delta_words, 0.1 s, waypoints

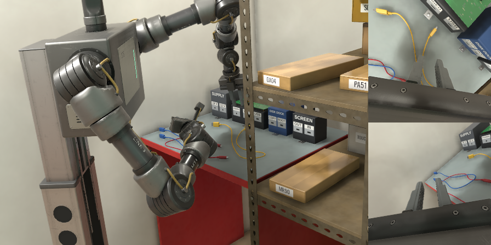R -55 522 1542, -20 8 98, 94 31 16, 25. L 178 550 1798, 16 98 14, 91 -9 -41, 24. Base. Camera 698, -3 32 95, 100 9 0

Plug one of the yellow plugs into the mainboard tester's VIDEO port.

R right 19 down 13 near 2 tipaway 0 L right 17 down 42 away 20 tipaway 5 cw 13 tipleft 1 B500500500
